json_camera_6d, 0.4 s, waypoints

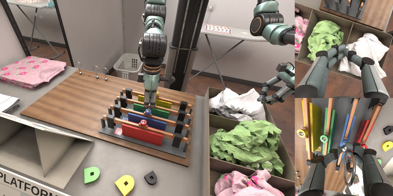R 6 19 617, -6 76 65, 1 65 -76, 6, tips 0 -11 145, 12 11 146, -12 12 146. L 437 3 584, -48 67 57, 3 -64 77, 0, tips 0 6 144, 12 -3 146, -12 -3 146. Base. Camera 1397, 6 -76 -64
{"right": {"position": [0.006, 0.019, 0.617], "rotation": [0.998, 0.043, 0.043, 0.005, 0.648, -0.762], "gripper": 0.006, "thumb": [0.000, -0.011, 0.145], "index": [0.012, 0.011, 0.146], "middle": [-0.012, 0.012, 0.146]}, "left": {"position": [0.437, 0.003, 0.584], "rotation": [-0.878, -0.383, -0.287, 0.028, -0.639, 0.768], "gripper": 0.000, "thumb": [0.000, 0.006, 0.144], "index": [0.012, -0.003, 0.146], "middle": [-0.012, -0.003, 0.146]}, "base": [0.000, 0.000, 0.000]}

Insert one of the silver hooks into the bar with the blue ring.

{"right": {"position": [0.006, 0.024, 0.621], "rotation": [0.998, 0.043, 0.043, 0.005, 0.646, -0.763], "gripper": 0.000, "thumb": [0.000, -0.004, 0.142], "index": [0.012, 0.005, 0.144], "middle": [-0.012, 0.006, 0.144]}, "left": {"position": [0.438, 0.003, 0.584], "rotation": [-0.878, -0.380, -0.292, 0.027, -0.647, 0.762], "gripper": 0.000, "thumb": [0.000, 0.005, 0.144], "index": [0.012, -0.003, 0.146], "middle": [-0.012, -0.003, 0.146]}, "base": [0.000, 0.000, 0.000]}
